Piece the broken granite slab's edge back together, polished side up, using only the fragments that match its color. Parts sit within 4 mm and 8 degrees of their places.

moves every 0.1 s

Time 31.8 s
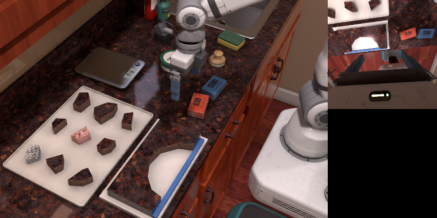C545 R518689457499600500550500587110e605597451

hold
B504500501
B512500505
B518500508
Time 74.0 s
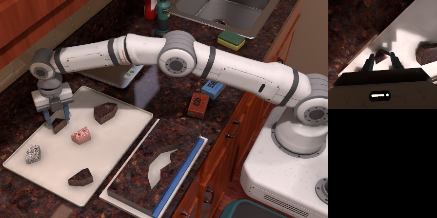C545 R420741471499600501591501542046e512666463

R501498500500500500490
R500495500500500500490
R500486500
R501475500500499500500
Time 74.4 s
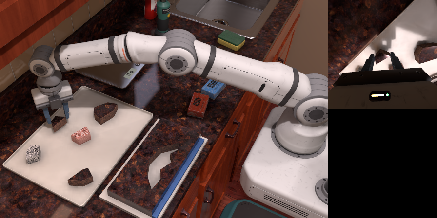C545 R420737471499600501591501542046e513665463

R505469498500495500500
R513472495500489500500
R524480491499481500500
R536489488499471500500
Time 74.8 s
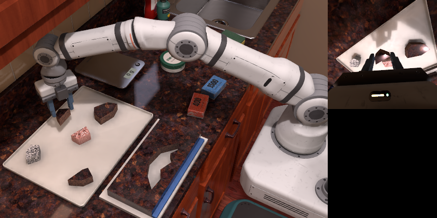C545 R428728468499600500580501560046e518652462

R544495486500464500500
R548498484500461500500
R549499484500460500500
R549500484500460500500
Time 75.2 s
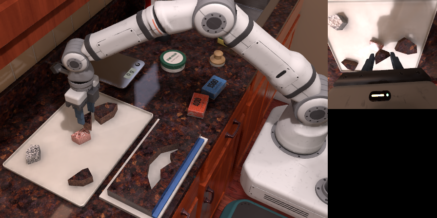C545 R448727461498600500533501594046e532631458

R549500484500460500500
R548499484500460499500
R548499484500460499500
R548499484500460499500
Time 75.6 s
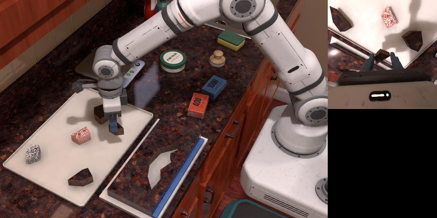C545 R468727454498600499475500597046e545618455

R548499484500460500500
R548499484500460500500
R548499485501461500500
R547499485501461500500
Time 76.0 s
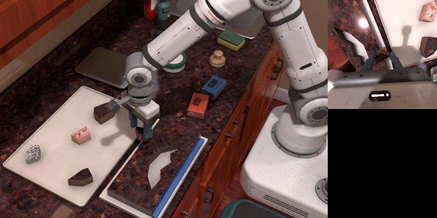C545 R489727448498600500425499566046e559609452

R546500485500461499500
R543500486500463499500
R535502489500471500500
R523507492500481500500
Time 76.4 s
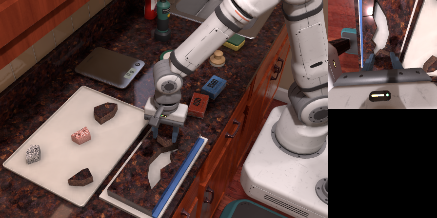C545 R504728443498600499404498527046e571604450

R512509496500489499500
R504508498
R501505499
hold
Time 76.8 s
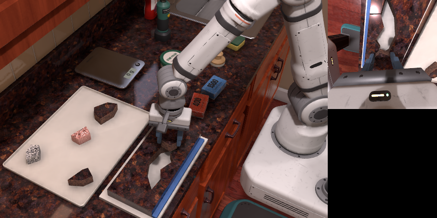C545 R508731441499600499402499518046e570604450

hold
hold
R500502501
R500506501501501501500
R500509501
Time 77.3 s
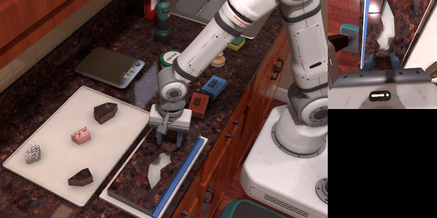C545 R507733442498600500402498518046e569604449

R500510500
R500511500
R500511500
R500509500
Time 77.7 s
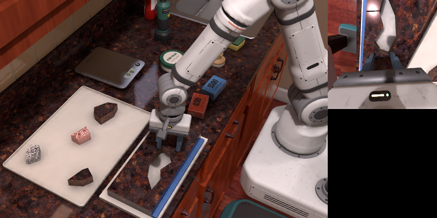C545 R507738442498600500402498519046e566606449

R501506501
R501503501
R500502501
hold
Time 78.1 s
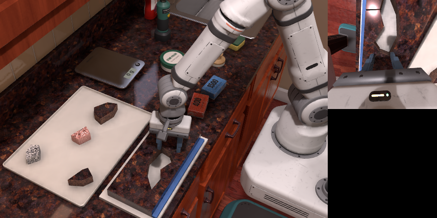C545 R508739442499600500402499518046e564607449

hold
R500501501500500500535
hold
hold
hold
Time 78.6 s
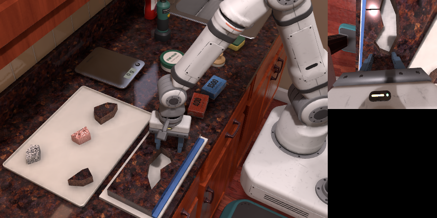C545 R507739442499600500402499518058e564607449

hold
hold
R501501499
hold
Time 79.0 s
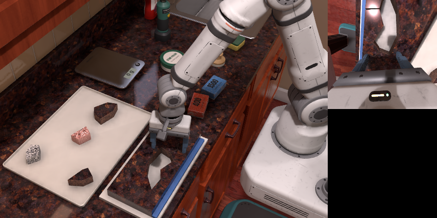C545 R507739442499600500402499518081e564607449

R500499499
R500495499
R497489502
R493484505
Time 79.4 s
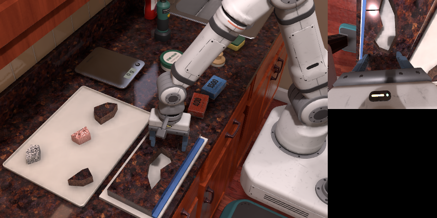C545 R507736443499600500402499518081e566606449

R484487512500501500500
R472494521
R462499529500501500500
R456500533500501500500
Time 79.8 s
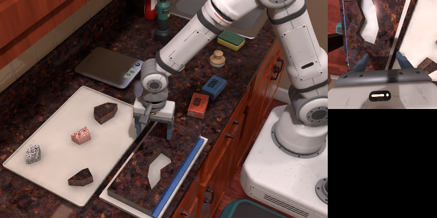C545 R494733452499600500402499520081e561608453

R455500534500502500500
R454500535
R454500535501502500500
R454500535
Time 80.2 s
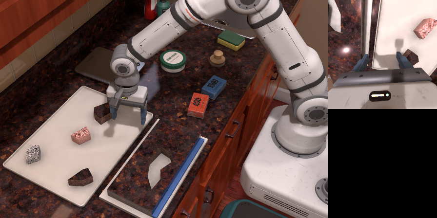C545 R474733467500600500403500522081e549616459

R455501534500501501500
R456501533500502501500
R463504528
R472509521
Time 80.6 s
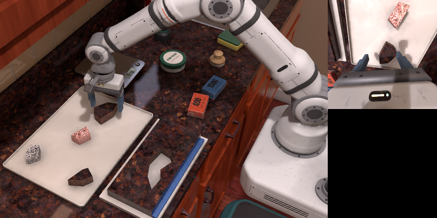C545 R458734479499600500403499524081e537627466

R483510513
R493508506
R499505501
hold
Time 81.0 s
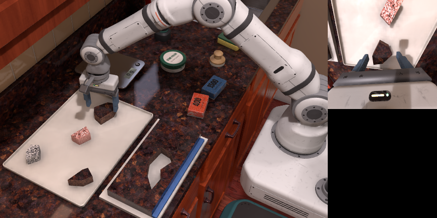C545 R454738483499600500403499524081e533631468

hold
hold
R500502500500501500500
R500504499
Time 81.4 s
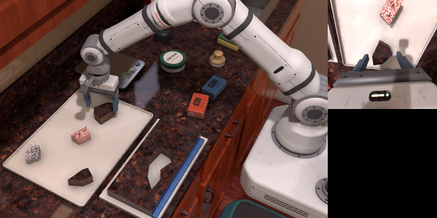C545 R454738483499600500403499525081e533631468

R500506499
R501508500
R501507500
R500505500
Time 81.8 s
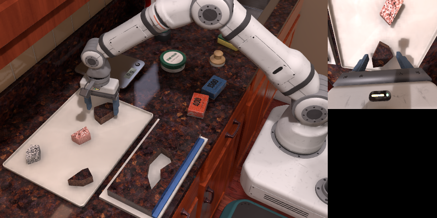C545 R454741483499600500403499525081e532633468

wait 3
R500500500
R500500500500500500460
R500500500500500500460
R500500500500500500460
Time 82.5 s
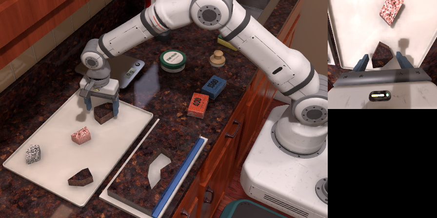C545 R454742483499600500403499525079e531633468

R500500500500500500460
R500499500500500500460
R500499500500500500490
R500499500500500501490
